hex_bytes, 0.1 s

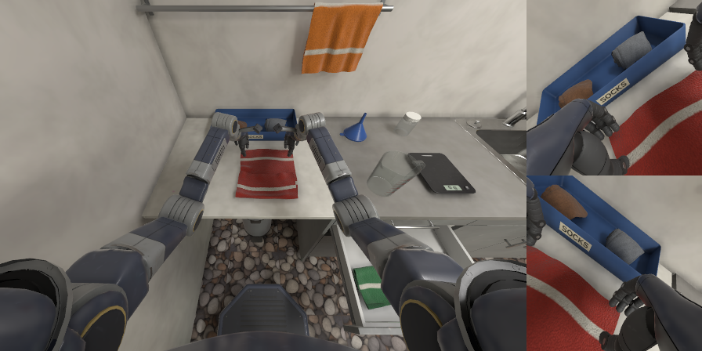R 112 553 577, -9 99 -5, -8 5 100, 38, tips 15 20 124, 21 74 125, 4 73 125, -12 73 121, -28 76 109. L -82 554 578, 9 99 -5, -8 -4 -100, 38, tips 15 -21 124, 21 -73 125, 4 -74 126, -12 -74 122, -28 -76 109. Base. Head 0 52. Camera 882, 0 79 61, 100 0 0

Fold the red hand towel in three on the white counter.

7F78658367BA7F180D99C8008008008008008008008008008008008008008008007FB7A484083C7F07F49A6800800800800800800800800800800800800800800800800800800800800
